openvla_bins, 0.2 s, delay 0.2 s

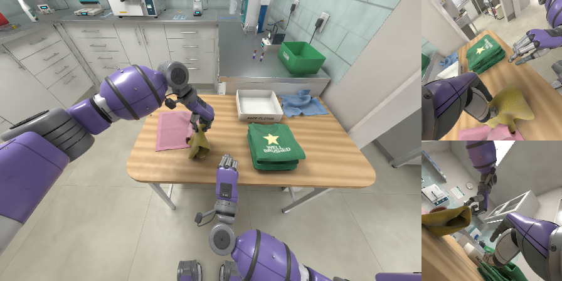R 62 77 499, 28 -43 86, -8 -90 -42, 16, tips 15 25 124, 15 69 125, 6 44 74, -10 40 66. L -42 -40 545, -21 61 76, -98 -9 -20, 0, tips 15 -36 123, 16 -56 124, 7 -45 63, -10 -43 56. Base. Head 0 52. Camera 1309, 0 -62 -78

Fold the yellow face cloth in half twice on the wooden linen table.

128 128 128 128 128 128 44 128 128 128 128 128 128 128 128 128 128 128 128 137 130 130 126 121 134 0 128 128 128 128 128 128 128 128 128 128 128 128 128 128 128 128 128
